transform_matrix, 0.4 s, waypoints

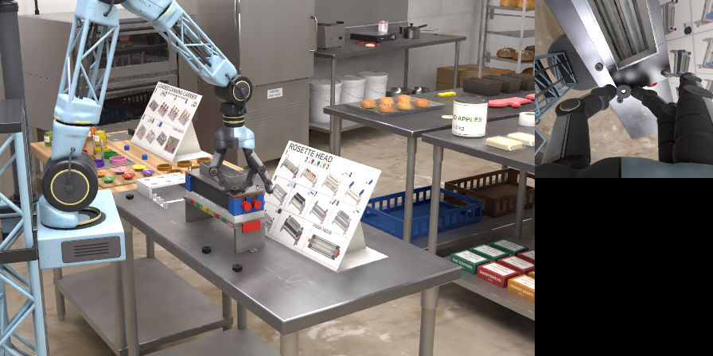R 512 120 199, 0 0 -100, 99 -16 0, 23, tips 0 -25 175, 30 100 175, 0 22 179, -30 95 176. Base. Camera 20 -1886 841, 27 92 -29, 96 -28 0
matrix: 0.163 0.987 0.004 0.512 0.987 -0.163 0.000 0.120 0.000 0.004 -1.000 0.199; gripper: 0.023; thumb: 0.000 -0.025 0.175; index: 0.030 0.100 0.175; middle: 0.000 0.022 0.179; ring: -0.030 0.095 0.176
base: 0.000 0.000 0.000

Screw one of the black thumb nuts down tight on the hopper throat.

matrix: 0.156 0.988 0.005 0.508 0.988 -0.156 -0.001 0.101 0.000 0.005 -1.000 0.220; gripper: 0.032; thumb: 0.000 -0.031 0.175; index: 0.030 0.113 0.166; middle: 0.000 0.028 0.178; ring: -0.030 0.111 0.168
